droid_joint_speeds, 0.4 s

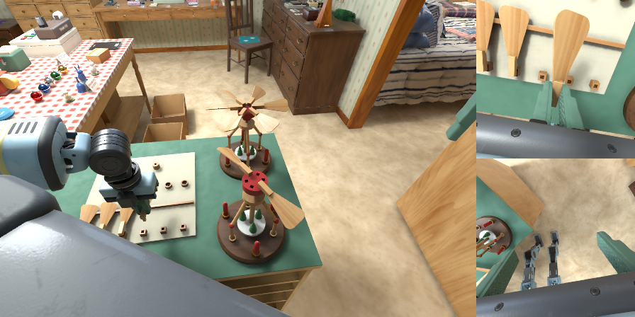R joints 126 41 -91 89 -73 104 -129, 490 -234 408, 0 0 -100, 0 -100 0, 110. L joints 92 82 -100 128 74 -74 77, 318 378 109, 0 1 -100, 47 -88 0, 11. Torso joints 490. Base. Camera 124 31 615, 65 26 -71, 38 -93 0

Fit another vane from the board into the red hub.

[-0.02, 0.00, -0.01, 0.00, 0.00, -0.01, 0.00, 0.00, 0.36, -0.39, 0.25, 0.03, 0.44, -0.45, 0.07, 1.00, 0.004, 0.000, 0.000, 0.000]
